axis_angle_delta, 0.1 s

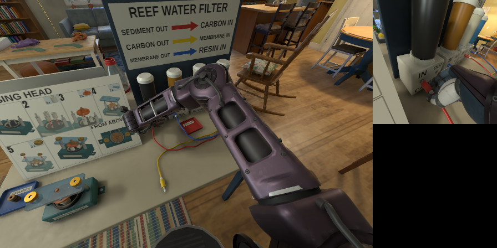R 592 38 47, 38 25 -89, 56 -83 0, 11, tips 13 26 105, 20 55 105, 5 45 105, -8 34 55, -18 32 50. Base. Camera 133 -22 499, 67 -16 -72, -23 -97 0

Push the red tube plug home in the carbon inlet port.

position: 0.0 0.0 0.0; gripper: 0.9; thumb: 0.0 -0.1 0.0; index: 0.0 0.0 0.0; middle: 0.0 -0.5 0.0; ring: 0.0 0.0 0.0; little: 0.0 0.0 -0.1
